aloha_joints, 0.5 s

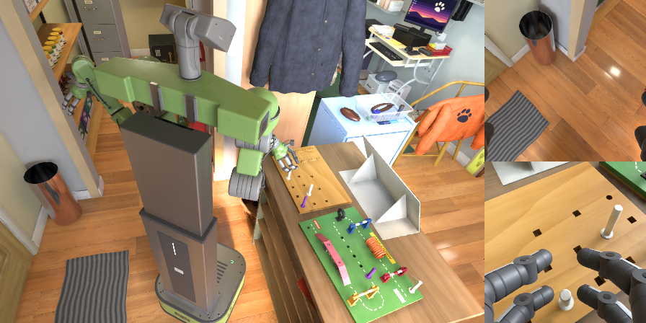R joints -12 -37 64 79 88 128 -56, 414 -305 116, 13 -70 -70, -98 -18 0, 21, tips 18 -18 147, 18 18 147, -18 18 147, -18 -19 147. L joints 84 -13 83 69 128 140 -147, 138 679 314, 8 49 -87, 99 -17 0, 126, tips 18 74 147, 18 -74 147, -18 -74 147, -18 74 147. Torso joints 748. Base. Camera -605 -420 1093, 67 25 -70, 41 -91 6
[1.469, -0.233, 1.453, 1.204, 2.231, 2.451, -2.569, 1.00, 0.018, 0.074, 0.147, 0.018, -0.074, 0.147, -0.018, -0.074, 0.147, -0.018, 0.074, 0.147, -0.217, -0.650, 1.110, 1.384, 1.529, 2.240, -0.971, 0.16, 0.018, -0.018, 0.147, 0.018, 0.018, 0.147, -0.018, 0.018, 0.147, -0.018, -0.019, 0.147, 0.748, 0.000, 0.000, 0.000]

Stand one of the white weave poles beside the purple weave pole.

[1.470, -0.233, 1.453, 1.204, 2.231, 2.451, -2.569, 1.00, 0.018, 0.074, 0.147, 0.018, -0.074, 0.147, -0.018, -0.074, 0.147, -0.018, 0.074, 0.147, -0.206, -0.602, 1.022, 1.355, 1.591, 2.166, -0.881, 0.16, 0.018, -0.018, 0.147, 0.018, 0.018, 0.147, -0.018, 0.018, 0.147, -0.018, -0.019, 0.147, 0.748, 0.000, 0.000, 0.000]
